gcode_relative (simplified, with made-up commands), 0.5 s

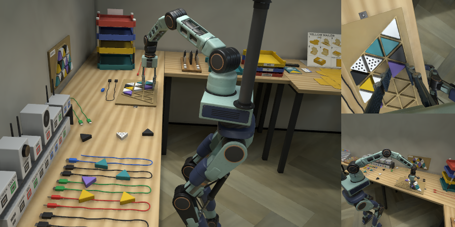R 495 -438 47, 0 0 -100, -97 -23 0, 46. Base. Camera -25 1461 788, 17 -89 -43, -97 -22 7

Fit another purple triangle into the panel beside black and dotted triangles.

G91 G1 X0.5 Y-0.5 Z-3.7 A0.0 B0.1 C-0.3 S61.5
